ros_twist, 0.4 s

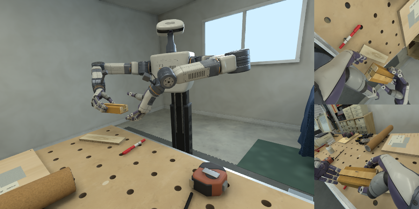R 570 -140 163, 0 79 -61, 100 1 1, 50, tips 14 15 124, 23 80 125, 6 80 125, -10 43 56, -22 42 51. L 569 -20 174, -10 -99 -14, -36 -10 93, 96, tips 15 11 123, 21 -104 125, 4 -104 126, -13 -105 121, -28 -103 103. Base. Camera 1129 420 338, -86 -45 -23, -45 89 -8

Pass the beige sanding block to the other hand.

right_twist: {linear: {x: 0.000, y: 0.000, z: 0.000}, angular: {x: 0.00, y: 0.00, z: 0.00}}
right_gripper: {position: 0.035}
right_thumb: {thumb_x: 0.000, thumb_y: 0.000, thumb_z: 0.000}
right_index: {index_x: 0.000, index_y: 0.000, index_z: 0.000}
right_middle: {middle_x: 0.000, middle_y: 0.000, middle_z: 0.000}
right_ring: {ring_x: 0.000, ring_y: 0.000, ring_z: 0.000}
right_little: {little_x: 0.000, little_y: 0.000, little_z: 0.000}
left_twist: {linear: {x: 0.001, y: 0.001, z: 0.023}, angular: {x: 0.25, y: -0.61, z: -0.23}}
left_gripper: {position: 0.096}
left_thumb: {thumb_x: 0.000, thumb_y: 0.000, thumb_z: 0.000}
left_index: {index_x: 0.000, index_y: 0.000, index_z: 0.000}
left_middle: {middle_x: 0.000, middle_y: 0.000, middle_z: 0.000}
left_ring: {ring_x: 0.000, ring_y: 0.000, ring_z: 0.000}
left_little: {little_x: 0.000, little_y: 0.000, little_z: 0.000}
cmd_vel: {linear: {x: 0.000, y: 0.000}, angular: {z: 0.000}}
